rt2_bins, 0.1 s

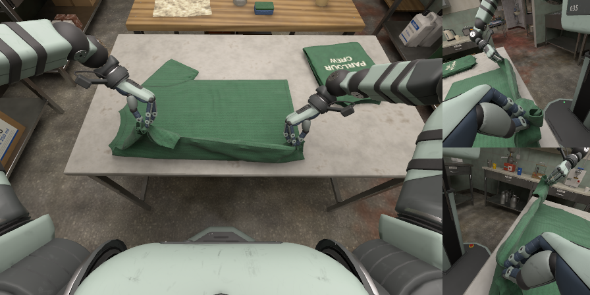R 423 -226 97, -58 0 -82, 7 100 -5, 0, tips 12 28 105, 18 40 105, 4 42 106, -11 39 102. L 436 207 184, -57 1 -82, -11 99 9, 0, tips 13 -31 105, 18 -43 106, 3 -41 106, -10 -39 103. Base. Head 0 62. Camera 118 0 641, 47 0 -88, 0 -100 0

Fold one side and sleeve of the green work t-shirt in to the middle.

0 123 128 128 128 128 128 255 128 128 128 128 128 128 128 128 128 128 128 128 123 128 128 128 128 128 255 128 128 128 128 128 128 128 128 128 128 128 128 132 128 128 128 128
